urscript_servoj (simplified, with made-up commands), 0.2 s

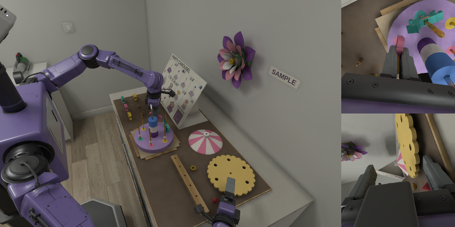R joints 78 68 72 61 37 -59 -12, 643 -439 69, 73 66 -18, -13 -12 -98, 94. L joints 111 15 65 76 -37 -92 -133, 560 46 116, 0 0 -100, -56 -83 0, 11. Torso joints 741. Camera 280 -686 755, 35 70 -63, 89 -45 -1
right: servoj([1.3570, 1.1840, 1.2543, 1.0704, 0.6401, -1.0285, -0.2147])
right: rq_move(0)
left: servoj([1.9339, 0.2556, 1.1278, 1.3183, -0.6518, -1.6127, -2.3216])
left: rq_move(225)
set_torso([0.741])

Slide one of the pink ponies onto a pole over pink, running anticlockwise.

left: servoj([1.9053, 0.2533, 1.1119, 1.3280, -0.6942, -1.5628, -2.3317])
left: rq_move(255)
